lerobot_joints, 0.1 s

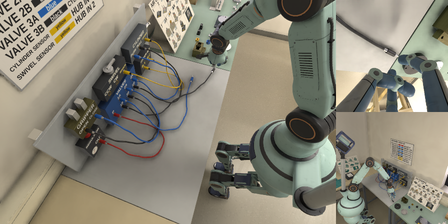R joints 36 21 117 -25 26 80, 320 -334 61, -2 -33 -94, -5 -94 33, 31, tips 0 29 102, 18 11 147, -18 10 147. Torso joints 216. Base. Camera 312 435 787, 17 -49 -86, -94 -34 1
{"j1.pos": 35.9, "j2.pos": 21.4, "j3.pos": 116.8, "j4.pos": -24.7, "j5.pos": 25.5, "j6.pos": 79.8, "grip.pos": 22, "thumb_x.pos": 0.0, "thumb_y.pos": 28.7, "thumb_z.pos": 102.0, "index_x.pos": 18.4, "index_y.pos": 11.0, "index_z.pos": 146.7, "middle_x.pos": -18.1, "middle_y.pos": 10.4, "middle_z.pos": 146.8, "t1.pos": 215.7, "forward.pos": 0.0, "left.pos": 0.0, "turn_left.pos": 0.0}

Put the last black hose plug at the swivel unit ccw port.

{"j1.pos": 35.7, "j2.pos": 22.1, "j3.pos": 116.3, "j4.pos": -25.1, "j5.pos": 26.0, "j6.pos": 81.8, "grip.pos": 22, "thumb_x.pos": 0.0, "thumb_y.pos": 28.6, "thumb_z.pos": 101.9, "index_x.pos": 18.3, "index_y.pos": 10.9, "index_z.pos": 146.7, "middle_x.pos": -18.1, "middle_y.pos": 10.3, "middle_z.pos": 146.9, "t1.pos": 215.7, "forward.pos": -0.1, "left.pos": 0.0, "turn_left.pos": 0.0}
